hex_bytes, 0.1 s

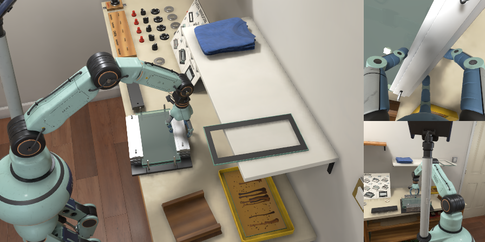R -47 1426 1283, -6 100 -1, 99 6 16, 71, tips 0 -41 149, 37 26 148, -36 26 148. Base. Camera 1491, -2 73 68, 100 3 0

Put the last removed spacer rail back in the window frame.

80080080080080080099880072B82E82B87780B7BE884811800800800
